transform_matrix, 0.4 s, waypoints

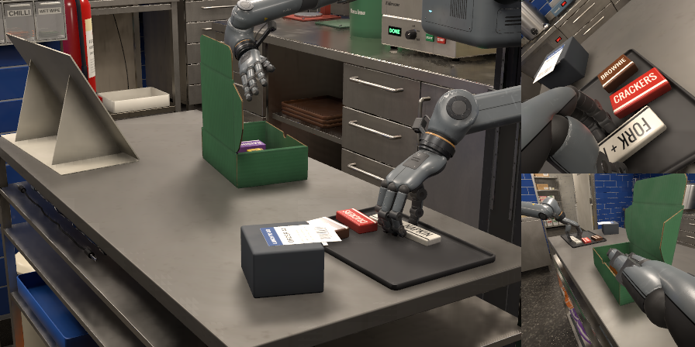R 454 -270 958, -47 45 -76, 57 81 12, 28, tips 58 103 74, 33 142 97, 6 153 101, -21 141 102. L 462 450 861, 0 1 -100, -97 -25 0, 36, tips 17 -20 123, 26 -73 125, 6 -72 125, -15 -73 121. Base. Camera 1140 1725 1404, -29 -91 -30, -95 31 -1
right matrix: -0.671 0.574 -0.468 0.454 0.382 0.810 0.446 -0.270 0.635 0.121 -0.763 0.958; gripper: 0.028; thumb: 0.058 0.103 0.074; index: 0.033 0.142 0.097; middle: 0.006 0.153 0.101; ring: -0.021 0.141 0.102
left matrix: 0.253 -0.968 -0.005 0.462 -0.967 -0.253 0.008 0.450 -0.009 0.002 -1.000 0.861; gripper: 0.036; thumb: 0.017 -0.020 0.123; index: 0.026 -0.073 0.125; middle: 0.006 -0.072 0.125; ring: -0.015 -0.073 0.121
base: 0.000 0.000 0.000

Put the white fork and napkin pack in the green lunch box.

right matrix: -0.671 0.574 -0.469 0.454 0.382 0.810 0.446 -0.269 0.636 0.120 -0.763 0.958; gripper: 0.027; thumb: 0.058 0.104 0.074; ring: -0.022 0.143 0.099
left matrix: 0.253 -0.967 -0.009 0.461 -0.967 -0.253 0.007 0.450 -0.009 0.007 -1.000 0.859; gripper: 0.019; thumb: 0.017 -0.021 0.123; index: 0.025 -0.066 0.124; middle: 0.006 -0.069 0.124; ring: -0.014 -0.065 0.121
